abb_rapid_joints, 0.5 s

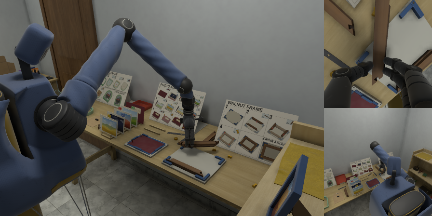R joints 125 -18 146 109 36 22 -37, 729 -346 82, -5 -6 -100, -73 -68 8, 24, tips 0 -23 176, 15 23 178, -15 23 177. Torso joints 641. Base. Camera -282 -1125 874, 65 64 -41, 69 -73 -4
MoveAbsJ [125.4,-18.5,146.4,109.3,36.1,22.2,-36.9], vmax, fine, tool0;
g_MoveTo 24.2;
Set_thumb [0.0,-23.3,175.9];
Set_index [15.2,23.3,177.8];
Set_middle [-15.2,23.4,177.4];
Set_torso [641.4];
Set_base [0.0,0.0,0.0];

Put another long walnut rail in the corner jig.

MoveAbsJ [124.3,-17.0,146.6,107.3,35.4,24.0,-15.6], vmax, fine, tool0;
g_MoveTo 9.7;
Set_thumb [0.0,-3.3,167.9];
Set_index [15.2,5.5,171.7];
Set_middle [-15.2,7.4,172.4];
